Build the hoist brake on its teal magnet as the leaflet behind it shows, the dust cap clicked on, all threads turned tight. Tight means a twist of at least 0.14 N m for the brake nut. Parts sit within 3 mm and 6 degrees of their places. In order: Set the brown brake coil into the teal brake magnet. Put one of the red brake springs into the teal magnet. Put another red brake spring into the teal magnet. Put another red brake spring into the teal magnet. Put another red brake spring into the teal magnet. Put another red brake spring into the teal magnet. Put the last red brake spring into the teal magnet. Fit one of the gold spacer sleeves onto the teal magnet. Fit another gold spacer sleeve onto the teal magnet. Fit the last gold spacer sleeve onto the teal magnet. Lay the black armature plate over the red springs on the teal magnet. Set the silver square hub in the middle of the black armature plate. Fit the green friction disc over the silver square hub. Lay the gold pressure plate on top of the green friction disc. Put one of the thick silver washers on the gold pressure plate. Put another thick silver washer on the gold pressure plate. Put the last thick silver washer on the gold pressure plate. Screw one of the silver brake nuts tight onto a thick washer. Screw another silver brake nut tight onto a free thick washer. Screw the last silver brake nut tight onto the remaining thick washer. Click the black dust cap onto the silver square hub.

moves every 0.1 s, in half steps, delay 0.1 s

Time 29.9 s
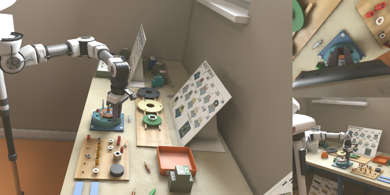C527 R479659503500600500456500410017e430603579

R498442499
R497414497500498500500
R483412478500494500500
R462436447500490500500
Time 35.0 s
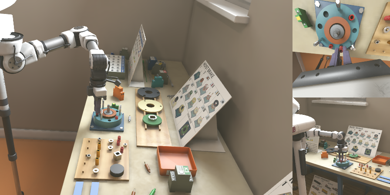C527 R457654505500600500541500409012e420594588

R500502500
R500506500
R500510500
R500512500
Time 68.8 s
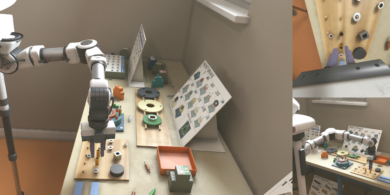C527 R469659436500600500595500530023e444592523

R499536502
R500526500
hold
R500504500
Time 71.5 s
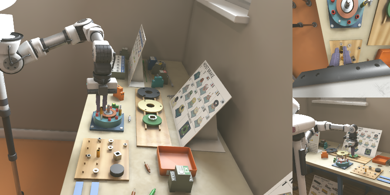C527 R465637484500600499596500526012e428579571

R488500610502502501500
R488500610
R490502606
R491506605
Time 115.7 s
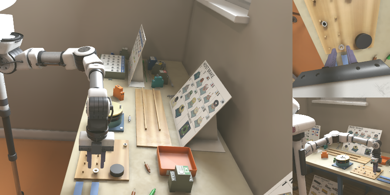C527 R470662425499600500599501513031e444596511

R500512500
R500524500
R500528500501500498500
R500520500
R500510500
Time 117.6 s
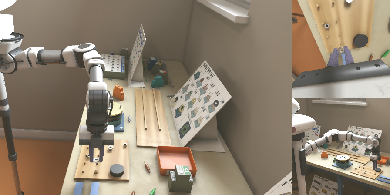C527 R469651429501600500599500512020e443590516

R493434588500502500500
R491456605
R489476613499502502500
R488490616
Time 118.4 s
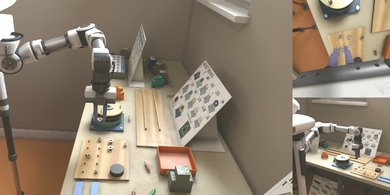C527 R465641473501600499600499510020e435582559

R488502616
R489506613502502501500
R490514591502502501500
R494526556
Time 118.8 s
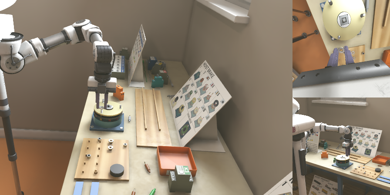C527 R463642495501600499600499508020e425583578

R498526525
R501516507
hold
hold
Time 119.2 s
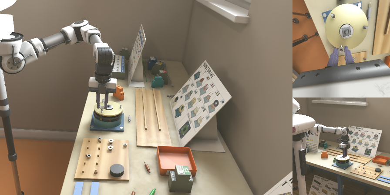C527 R463645498500600499600500508020e423585581

hold
R500504500
R500508500
R500510500500502500500
R500514500
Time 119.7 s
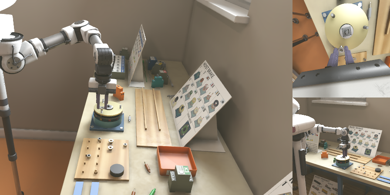C527 R463646499500600500600500508020e424585580

R498522499
R500528500
R500522500
hold
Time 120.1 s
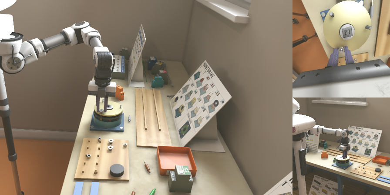C527 R463651498500600500600500507020e424587581

hold
R500502500500500500506
hold
hold
hold
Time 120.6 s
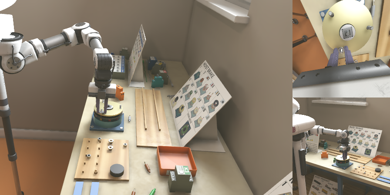C527 R463651498500600500600500507026e424587581

R500498500
R500482500
R502462494
R513446473500498500500
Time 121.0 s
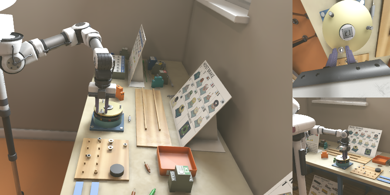C527 R463649498500600500600500507026e424586580

R527446446500496500500
R542464420
R548492405500496500505
R548524405
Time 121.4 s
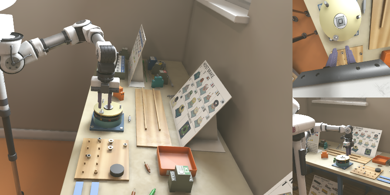C527 R469640486500600500600500509026e432583566

R545552415500496500500
R533580438
R520594463
R509582484499498497500
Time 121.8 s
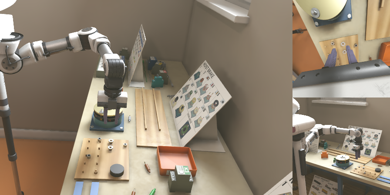C527 R476649472499600500599501511031e439588554

R502556494
R499528497
R500510500
hold
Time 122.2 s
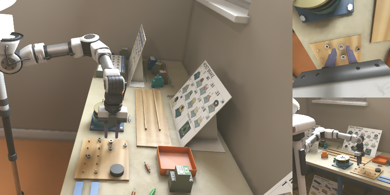C527 R477662469500600500599500512031e441594552

hold
R500512500
R500524500500498500500
R500526500
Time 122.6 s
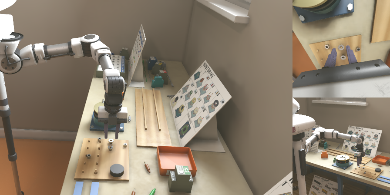C527 R478663469500600499599500512031e441594552

R500516500
R500508500
hold
hold
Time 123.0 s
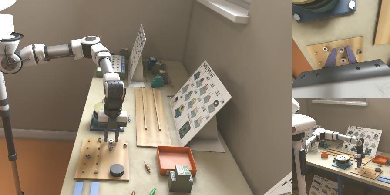C527 R478666469500600500599500513031e441596552

R500500500500500500487
hold
hold
hold
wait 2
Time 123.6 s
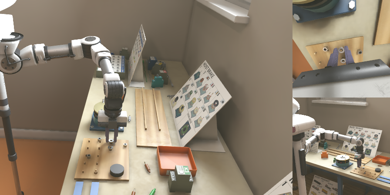C527 R478667469500600500599500513020e441596552

R500498500
R500484500
R499464502
R501436507500502500500
R501416518
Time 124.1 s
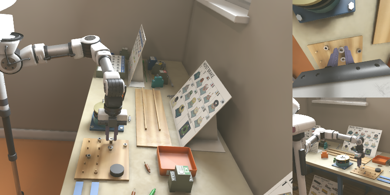C527 R477662470500600499599500513020e440593553

R504410536500502500500
R506416559502502501500
R510438580501504503500
R510460595
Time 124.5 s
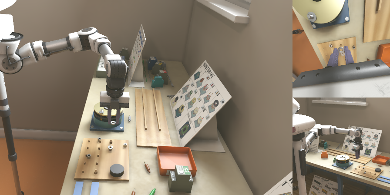C527 R479644479500600500599500511020e435585561

R510482604500502500500
R511494607500502500500
R510504604500504500500
R510512595
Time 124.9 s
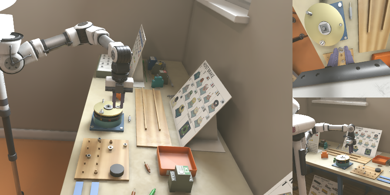C527 R481640497500600499600500509020e429584572

R507522566
R503528534
R501522509
hold
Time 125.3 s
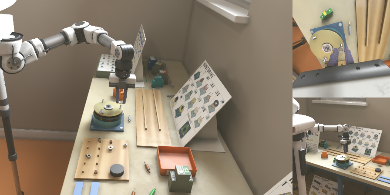C527 R482644511500600499600500508020e424587581

hold
hold
R502502501
R502506501500502500500
R500510500
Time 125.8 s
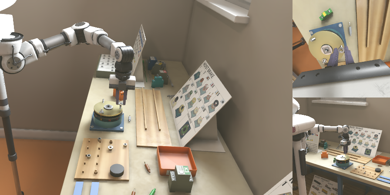C527 R482646512500600500600500508020e424588581

R498514499
R500522500
R500530500
R500522500
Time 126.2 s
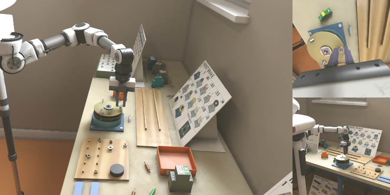C527 R482649512500600500600500507020e424590582

hold
hold
R500502500500500500506
hold
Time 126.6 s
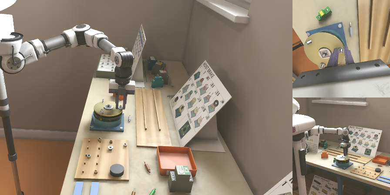C527 R482651512500600500600500507020e424590582

hold
hold
R500492500
R500474500
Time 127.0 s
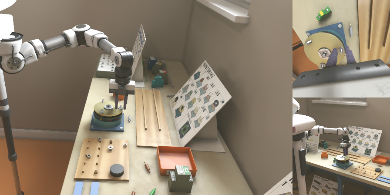C527 R482651512500600500600500507026e424590582

R499454487
R498442462500498500500
R496450431
R494474406500498500500
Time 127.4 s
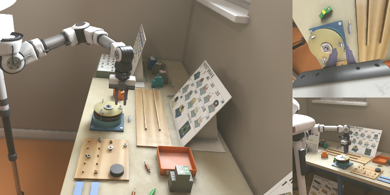C527 R482642507500600500600500508026e427585576

R492494395500498500505
R492502390500496500500
R492504390
R492510390500498500500
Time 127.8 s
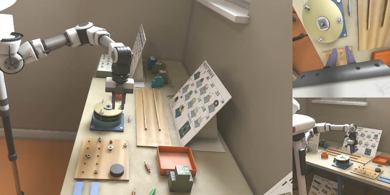C527 R480640485500600500600500510030e435584561

R494524396
R495542403500498500500
R496564422
R495582444498498499500
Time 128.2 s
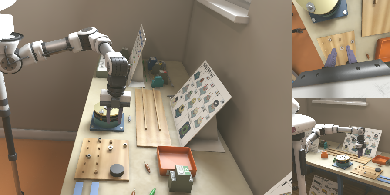C527 R479645466499600500599501511031e440586548

R498582469
R499562487498498499500
R499536497
R499516502
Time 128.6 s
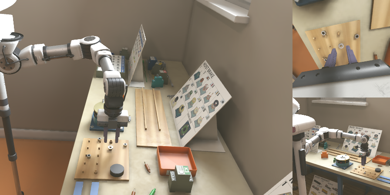C527 R478661458499600500599501513031e443594542

hold
hold
hold
R501510498
R501522498
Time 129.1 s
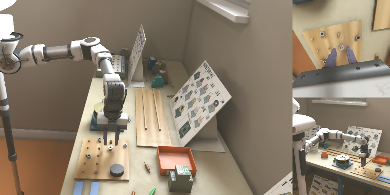C527 R478662459500600499599500513031e443595542

R498524499
R500518500
R500510500
R500504500
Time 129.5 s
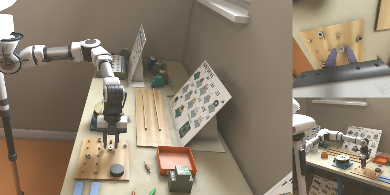C527 R478666458500600499599500513031e444596542

R500500500501500498500
R500498500501500498487
R500500500
hold
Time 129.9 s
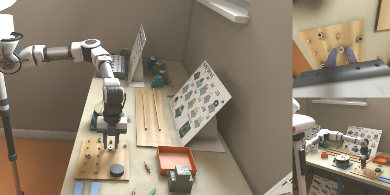C527 R478667458500600500599500512031e444596542

hold
hold
hold
R500496500
